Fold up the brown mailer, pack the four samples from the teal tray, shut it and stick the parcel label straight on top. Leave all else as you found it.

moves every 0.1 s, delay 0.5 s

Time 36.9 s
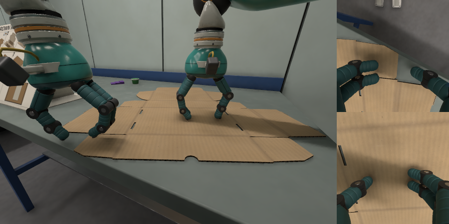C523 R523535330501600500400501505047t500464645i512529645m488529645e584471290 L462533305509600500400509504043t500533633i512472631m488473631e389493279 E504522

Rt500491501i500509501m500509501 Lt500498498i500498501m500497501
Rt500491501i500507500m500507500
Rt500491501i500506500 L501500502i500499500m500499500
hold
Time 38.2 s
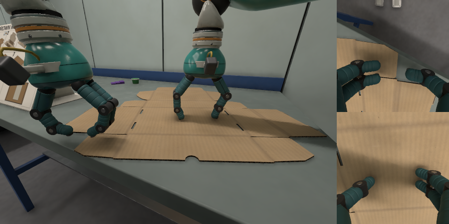C523 R521535330500600500400500504069t500461645i512546646m488546646e584471290 L462535305509600500401509504036t500527630i512474631m488474631e389494279 E504522

L510503500
L508503500
hold
hold
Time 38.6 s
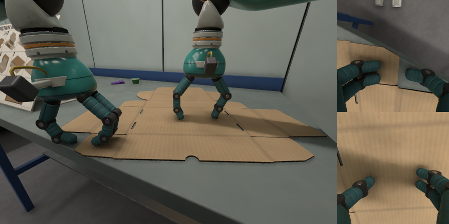C523 R521535330500600500400500504069t500460645i512546646m488546646e584471290 L463538305509600500400509505036t500527629i512474631m488474631e390496279 E504522

Lt500499502
hold
L502500500499500497500
L502495501499500493500
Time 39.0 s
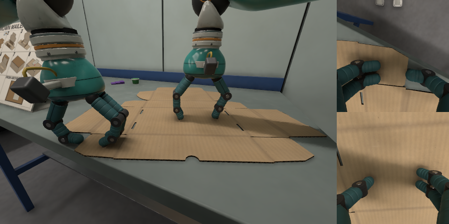C523 R522535330500600500400500504071t500459645i512547646m488546646e584471290 L466538305508600500400508505037t500528629i512474631m488474631e393496281 E504522

L501490501499500490500t500498501
L501487501500499488500t500497500
L501485501500499487500
L502485501500500487500t500497499
L502485501499500487500t500499499
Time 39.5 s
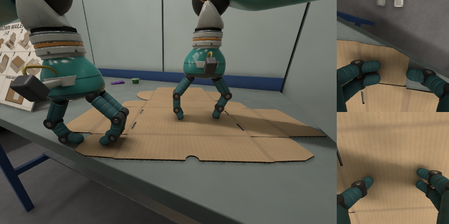C523 R522535330500600500400500504073t500457645i512547646m488547646e584471290 L466537305512599499401512504038t500529631i512474631m488474631e391496279 E504522

L504485501499500487500t500501499
L508484501500500488500t500501499
L512483500500500490500
L517484500499500493500
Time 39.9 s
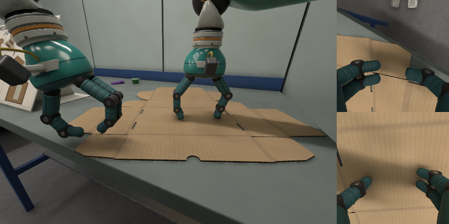C523 R522535330500600500400500504075t500455645i512547646m488547646e584471290 L467531305530595499405530504035t500527631i512474631m488474631e385496274 E504522

L522487500
L527494500500500502500
L530504500500500508500
L532511500500500512500
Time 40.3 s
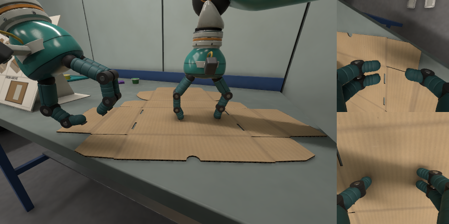C523 R522535330500600500400500504075t500455645i512547646m488547646e584471290 L471523305547588498412547504036t500527630i512474631m488474631e382496271 E504522

L533516499500500514500
L531520499501500513500
L528523499501500511500
L521524499500500508500
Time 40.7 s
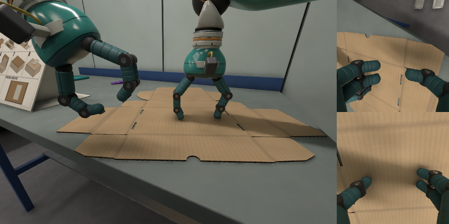C523 R522535330501600500400501504075t500455645i512547646m488547646e584471290 L482521304544590498410544503036t500527629i512474631m488474631e391496279 E504522

L514522499500500505500
L507515500500500503500
L502507501
hold
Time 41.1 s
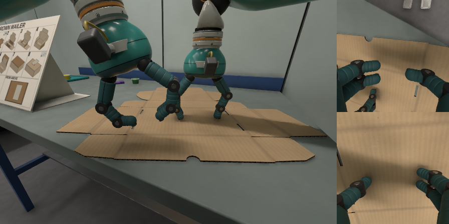C523 R522535330501600500400501504075t500455645i512547646m488547646e584471290 L494529304526596499404526504036t500527629i512474631m488474631e409497290 E504522

hold
L499488500500500501500
L497467501500500502500
L491455503500501503500
